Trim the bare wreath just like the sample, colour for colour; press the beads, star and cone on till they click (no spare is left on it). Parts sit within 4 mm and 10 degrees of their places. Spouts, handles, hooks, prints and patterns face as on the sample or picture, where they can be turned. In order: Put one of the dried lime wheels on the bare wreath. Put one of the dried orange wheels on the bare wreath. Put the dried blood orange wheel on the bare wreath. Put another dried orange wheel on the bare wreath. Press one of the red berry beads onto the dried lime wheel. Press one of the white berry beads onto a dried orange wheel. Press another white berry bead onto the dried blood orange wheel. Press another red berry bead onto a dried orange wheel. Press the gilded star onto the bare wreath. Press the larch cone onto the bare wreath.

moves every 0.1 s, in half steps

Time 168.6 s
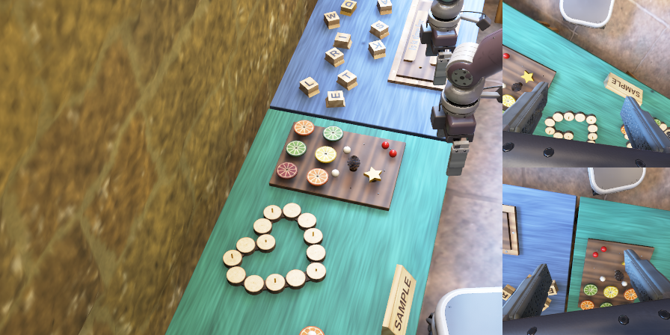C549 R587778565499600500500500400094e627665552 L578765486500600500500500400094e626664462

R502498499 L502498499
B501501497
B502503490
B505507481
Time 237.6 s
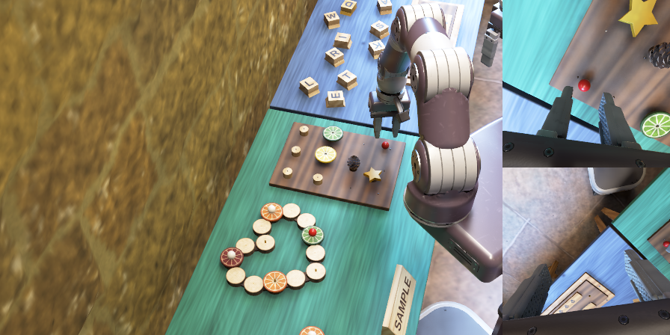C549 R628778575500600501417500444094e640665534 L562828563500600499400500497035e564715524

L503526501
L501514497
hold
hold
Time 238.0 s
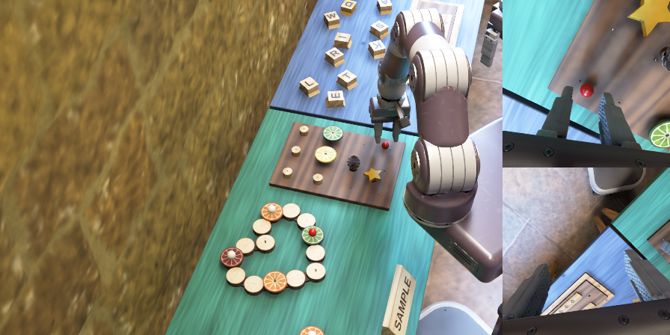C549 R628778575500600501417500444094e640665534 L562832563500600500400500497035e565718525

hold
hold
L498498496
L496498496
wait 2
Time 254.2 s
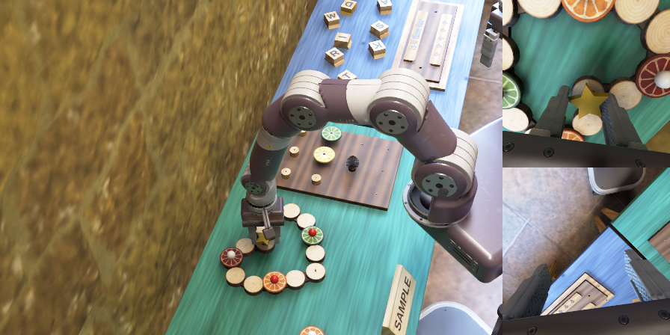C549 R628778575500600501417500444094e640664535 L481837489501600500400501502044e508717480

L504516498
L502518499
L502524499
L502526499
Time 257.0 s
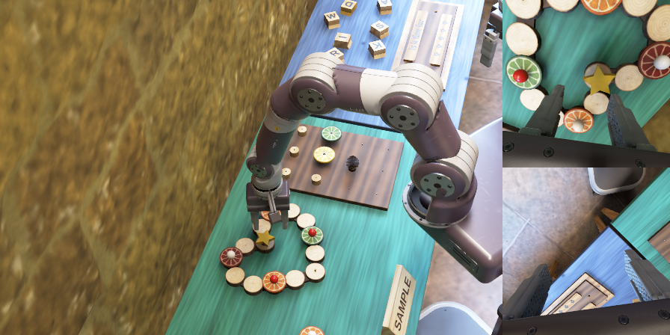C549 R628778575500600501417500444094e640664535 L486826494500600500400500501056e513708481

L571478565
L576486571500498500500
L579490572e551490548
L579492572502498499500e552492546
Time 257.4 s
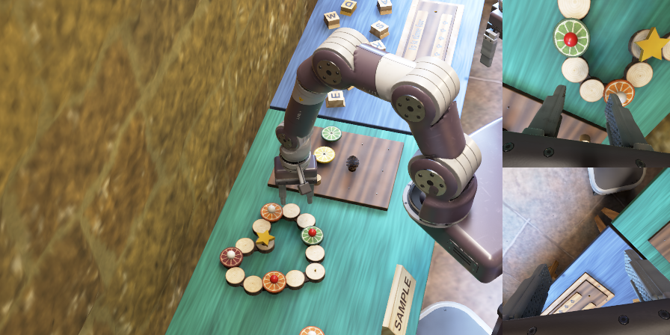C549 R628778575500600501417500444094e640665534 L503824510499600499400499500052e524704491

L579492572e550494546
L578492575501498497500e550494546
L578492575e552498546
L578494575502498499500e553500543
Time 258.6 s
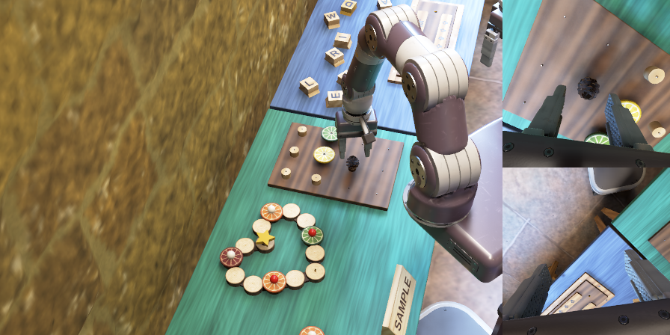C549 R628778575500600500417500444094e640665534 L539826546500600499400500496052e550708514

hold
hold
L497512499
L495526498
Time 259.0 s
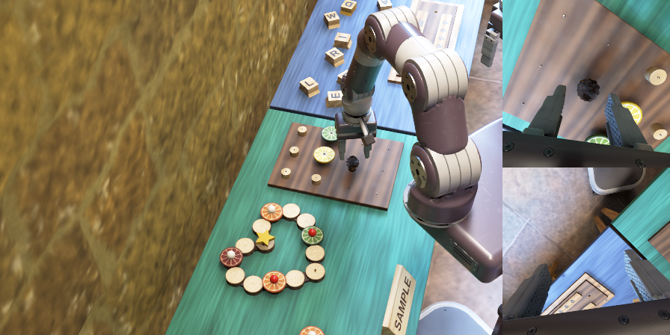C549 R628778575500600501417500444094e640665534 L539828546501600500400501497052e549709515

L496532497
L498534496
L501530497
L501524497
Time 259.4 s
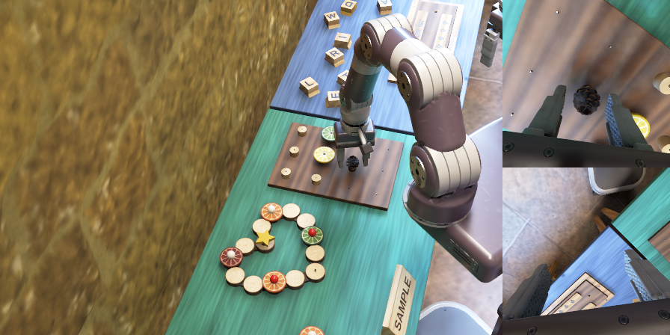C549 R628778575500600501417500444094e640665534 L538835546501600499400501496052e548715517

L501516497
L501510497
L499504498
hold
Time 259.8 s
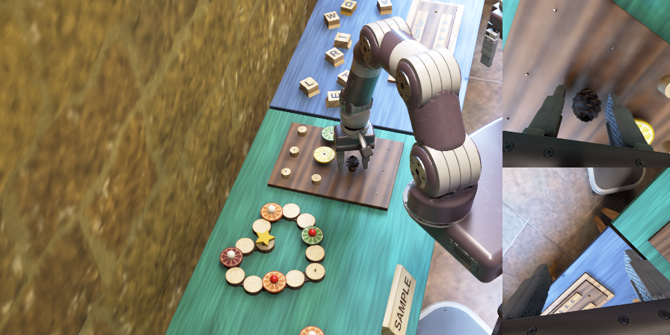C549 R628778575500600500417500444094e640665534 L538838546500600500400500496052e548718518

hold
L501498497500500500460
L501498497500500500460
L500498500500500500462
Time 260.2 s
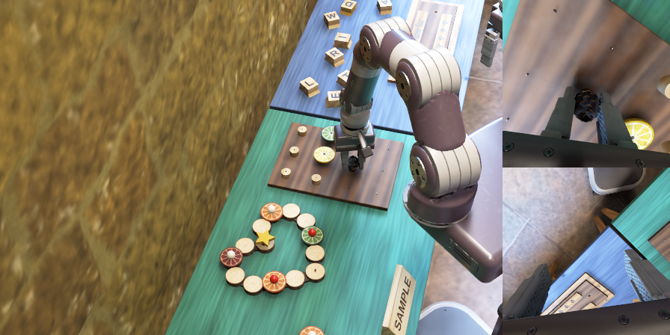C549 R628778575500600500417500444094e640665534 L538838545501600500400500496030e548718518

hold
L501498497
L501486497
L499474494
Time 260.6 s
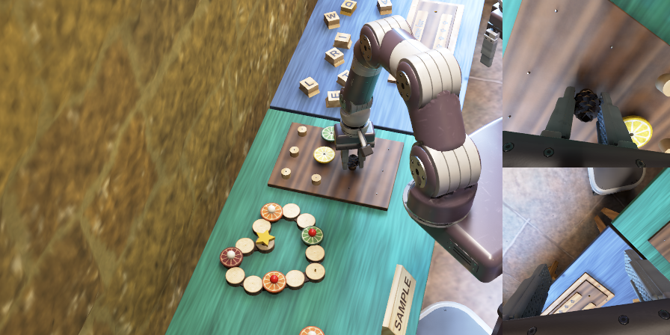C549 R628778575500600500417500444094e640665534 L538836546500600500400500496030e548717518

L494464479
L486462458
L475470432500500500500
L468480413
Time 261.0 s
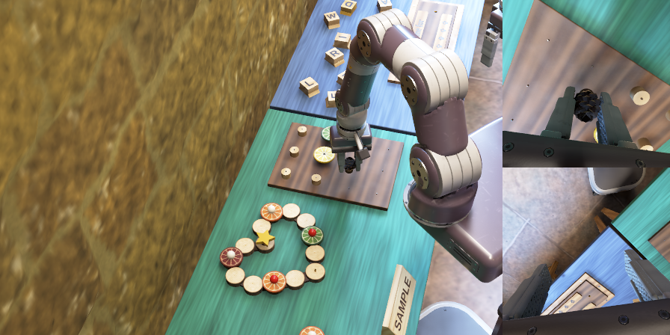C549 R628778575500600500417500444094e640665534 L534829534501600500400501496030e546709511

L467490403
L465496399
L465498399
L466498401
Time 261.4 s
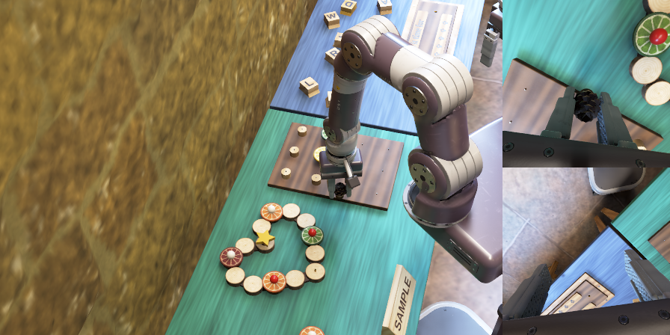C549 R628778575500600500417500444094e640665535 L526828513501600501400501497030e538704500

L466498401
L466498401e461492437
Re501500497 L466498401e471498425
Re499498498 L466498401e481500418
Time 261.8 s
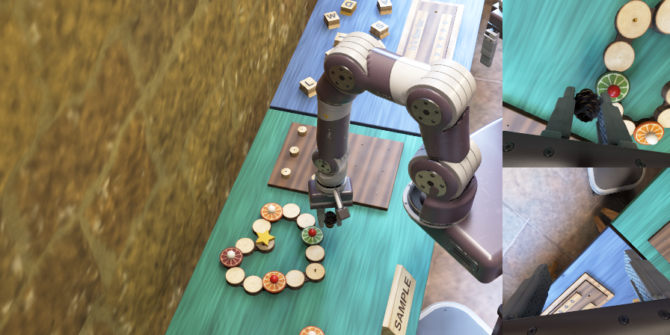C549 R628778575500600500417500444094e640665534 L518828491500600500400500496030e529703487

L465498403500500500500e477500420
L466502405e477502422
Re501500497 L468510418e485514429
Re501498497 L475518432e495524442
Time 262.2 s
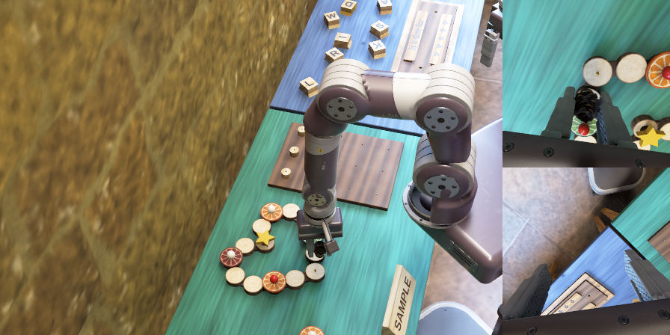C549 R628778575500600501417500444094e640665534 L511830472500600500400500496030e524704470

Re500496500 L485522456e497524463
L494520479
L496512493
hold
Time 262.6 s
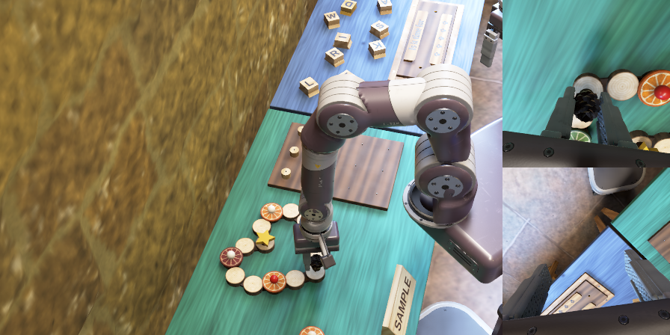C549 R628778575500600501417500444094e640664535 L509833467500600500400500496030e522708466

hold
hold
L500502500
L498506501
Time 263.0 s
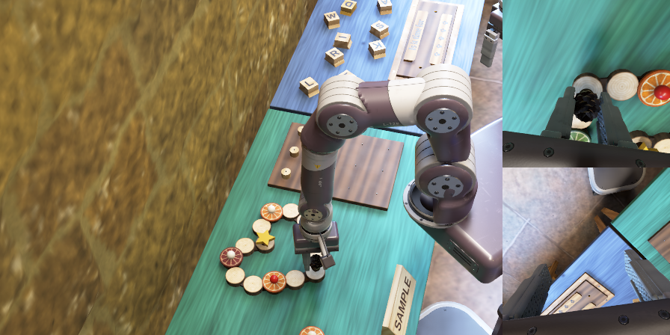C549 R628778575500600501417500444094e640665535 L509834468500600500400500496030e522708466

L498510501
Re500498500 L500512500e502514499
L501514497e505518497
Re502502495 L502516499e504518498
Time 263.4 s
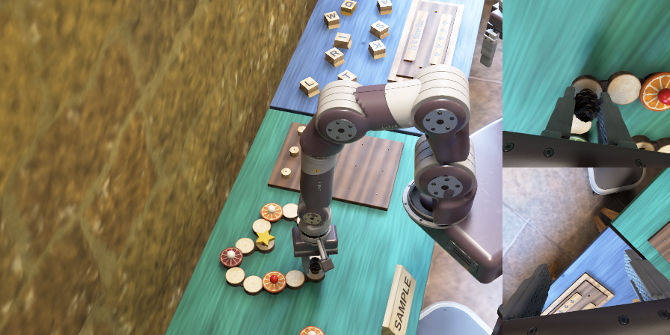C549 R628778575500600501417500444094e640665534 L509837468500600500400500497030e522711466

L502516499
L502518499
L502522499
L502524499
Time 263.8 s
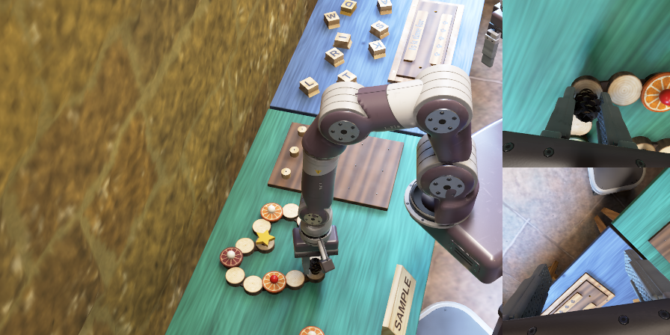C549 R629778575500600501417500444094e640665534 L509837468499600500400499496030e522713466

L502524499
L502520499
L502512499
L502502499
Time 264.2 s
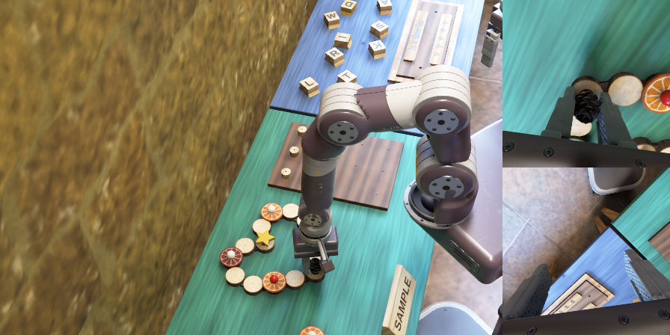C549 R628778575500600501417500444094e640665534 L509838468500600500400500496030e522713466

L502494499
L502486499
L502486499
hold
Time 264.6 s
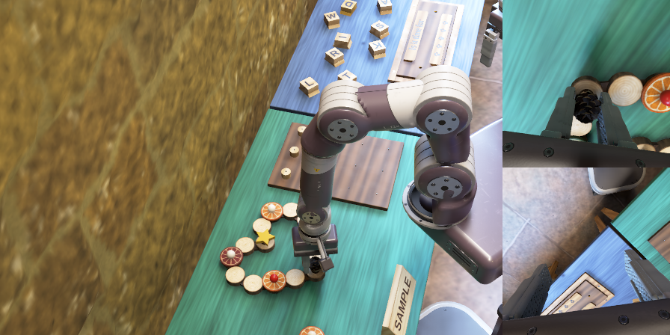C549 R628778575500600501417500444094e640665534 L509836468501600499400501496030e523711466

hold
hold
L500504500
L502508499
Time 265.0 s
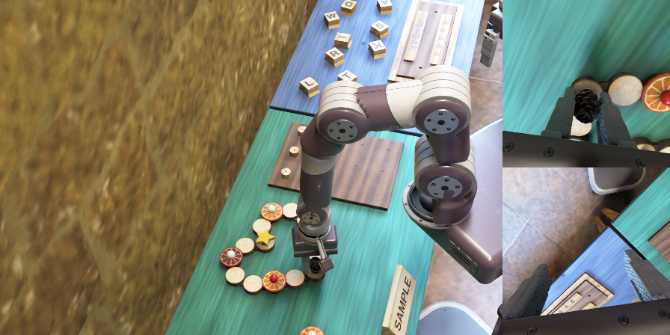C549 R628778575500600501417500444094e640665534 L509837468501600499400501496030e523712466

L502506499
L502500499500500500517
hold
hold
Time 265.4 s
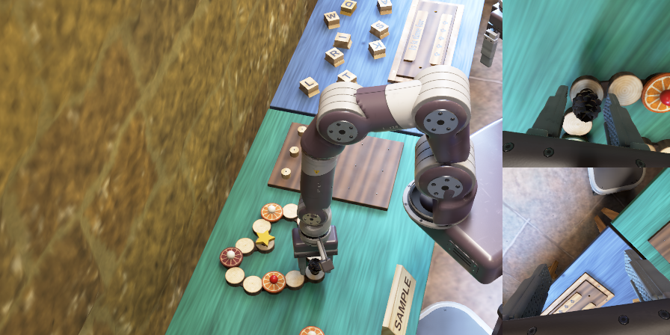C549 R628778575500600501417500444094e640665534 L509837467500600500400500497047e523712466

hold
hold
L502490499
L502478499
L500462500
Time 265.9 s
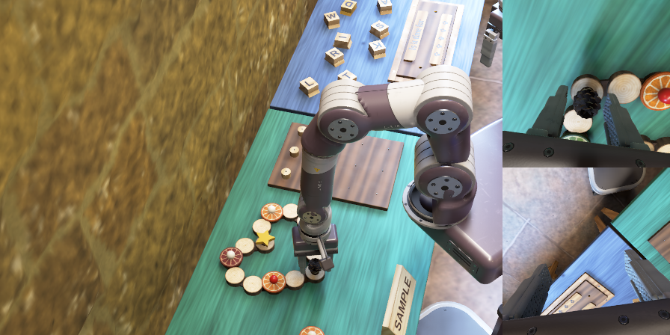C549 R628778575500600501417500444094e640665534 L509835467500600500400500497047e523710465

L502446499500500500540
L505432493500500500540
L509424487500500500540
Re502500499 L515422477e539432480
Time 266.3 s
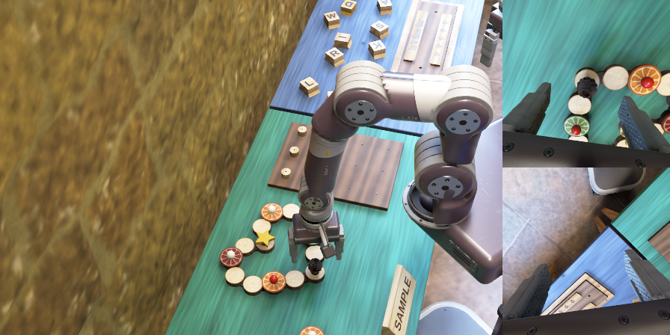C549 R628778575500600501417500444094e640665534 L510821466500600500400500497093e531698463

Re500502500 L521428470e531434478
Re500502500 L525440465e524444477
Re500502500 L524454463e518454478
L519470470e512470485
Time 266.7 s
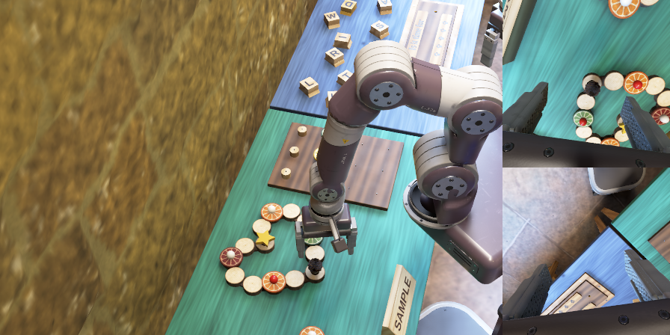C549 R628778575500600501417500444094e640665534 L515808459499600500400499496094e537685459

Re499498503 L513484482e504484489
L506492490
L503498496
hold
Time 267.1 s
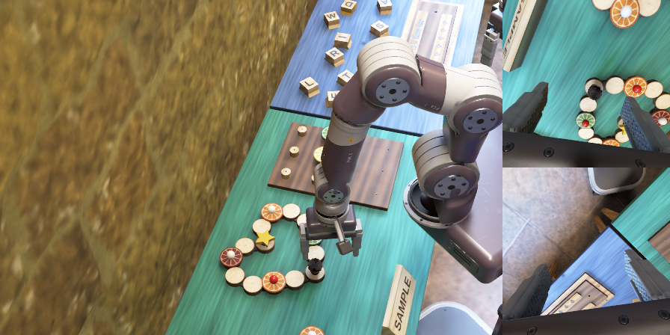C549 R628778575500600501417500444094e640665534 L516806456500600500400500497094e538683457

hold
hold
hold
hold
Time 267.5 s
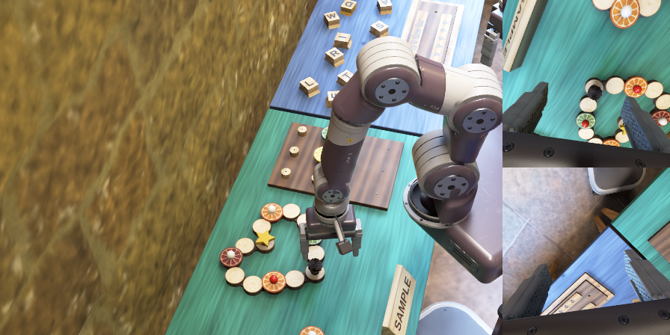C549 R628778575500600501417500444094e640665534 L516806456500600499400500497094e538683457

hold
hold
hold
hold
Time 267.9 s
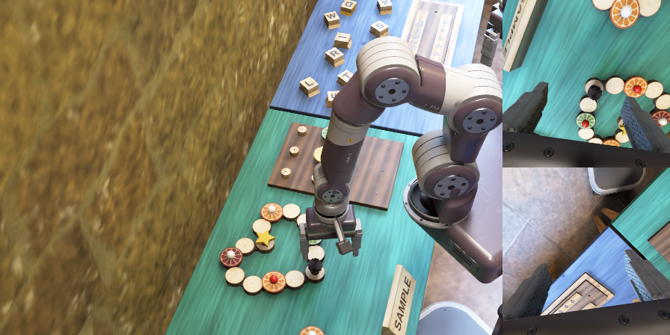C549 R628778575500600501417500444094e640665534 L516806456500600499400500497094e538683457

done
